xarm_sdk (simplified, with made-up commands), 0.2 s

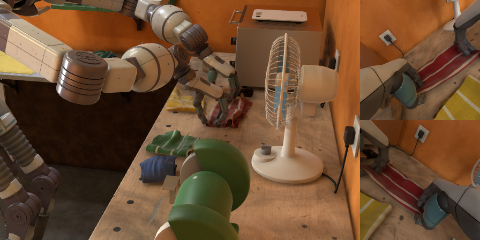R 766 24 871, 5 1 -100, 100 4 5, 22, tips 21 37 152, 30 79 154, 6 80 154. L 787 236 871, 6 -3 -100, -98 17 -7, 23, tips 22 -38 152, 30 -81 154, 6 -82 154. Base. Camera 956 -1598 1614, -16 89 -42, 98 18 1
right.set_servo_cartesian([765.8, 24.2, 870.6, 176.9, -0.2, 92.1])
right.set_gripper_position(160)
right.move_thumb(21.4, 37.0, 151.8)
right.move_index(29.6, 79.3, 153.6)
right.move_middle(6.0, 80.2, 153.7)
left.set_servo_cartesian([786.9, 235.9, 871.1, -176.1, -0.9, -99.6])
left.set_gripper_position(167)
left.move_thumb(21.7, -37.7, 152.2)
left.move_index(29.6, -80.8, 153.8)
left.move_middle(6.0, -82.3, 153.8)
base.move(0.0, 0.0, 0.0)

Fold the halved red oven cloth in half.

right.set_servo_cartesian([769.0, 24.3, 868.6, 175.9, 0.2, 91.6])
right.set_gripper_position(75)
right.move_thumb(22.4, 46.3, 149.8)
right.move_index(29.6, 74.6, 152.6)
right.move_middle(6.0, 77.4, 152.7)
left.set_servo_cartesian([789.6, 235.6, 868.4, -175.4, -0.7, -99.6])
left.set_gripper_position(69)
left.move_thumb(22.4, -47.4, 149.8)
left.move_index(29.7, -75.0, 152.1)
left.move_middle(6.0, -78.9, 153.1)
base.move(0.1, 0.1, 0.0)
